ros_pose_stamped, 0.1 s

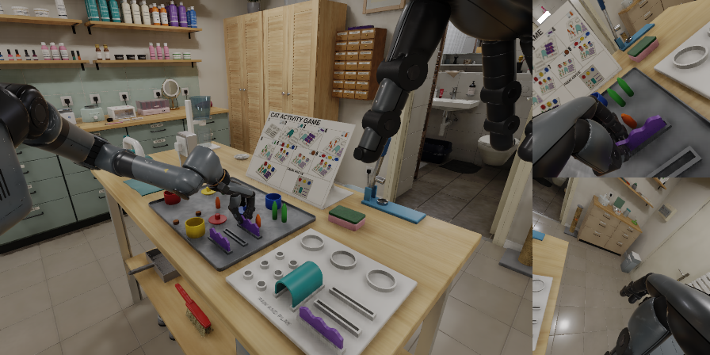R 649 -168 1263, 0 -1 -100, 100 0 0, 96, tips 17 -13 122, 29 106 123, 6 107 125, -18 107 121. L 509 374 895, 0 -1 -100, -83 -55 0, 0, tips 16 -38 122, 24 -54 124, 6 -54 124, -13 -40 64. Camera 493 -353 1319, 11 92 -38, 99 -12 -1
right_pose: {position: {x: 0.6494, y: -0.1681, z: 1.2634}, orientation: {x: 0.708, y: 0.707, z: -0.003, w: 0.002}}
right_gripper: {position: 0.0960}
right_thumb: {thumb_x: 0.0169, thumb_y: -0.0127, thumb_z: 0.1219}
right_index: {index_x: 0.0291, index_y: 0.1060, index_z: 0.1235}
right_middle: {middle_x: 0.0056, middle_y: 0.1070, middle_z: 0.1246}
right_ring: {ring_x: -0.0180, ring_y: 0.1068, ring_z: 0.1211}
left_pose: {position: {x: 0.5087, y: 0.3737, z: 0.8947}, orientation: {x: 0.881, y: -0.472, z: 0.002, w: 0.004}}
left_gripper: {position: 0.0000}
left_thumb: {thumb_x: 0.0164, thumb_y: -0.0384, thumb_z: 0.1220}
left_index: {index_x: 0.0242, index_y: -0.0545, index_z: 0.1240}
left_middle: {middle_x: 0.0056, middle_y: -0.0544, middle_z: 0.1237}
left_ring: {ring_x: -0.0132, ring_y: -0.0403, ring_z: 0.0641}

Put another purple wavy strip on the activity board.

right_pose: {position: {x: 0.6490, y: -0.1685, z: 1.2636}, orientation: {x: 0.708, y: 0.706, z: -0.002, w: 0.002}}
left_pose: {position: {x: 0.5089, y: 0.3732, z: 0.9052}, orientation: {x: 0.881, y: -0.472, z: 0.002, w: 0.004}}
left_thumb: {thumb_x: 0.0224, thumb_y: -0.0742, thumb_z: 0.1021}
left_index: {index_x: 0.0221, index_y: -0.0345, index_z: 0.1138}
left_middle: {middle_x: 0.0056, middle_y: -0.0354, middle_z: 0.1127}
left_ring: {ring_x: -0.0132, ring_y: -0.0404, ring_z: 0.0618}
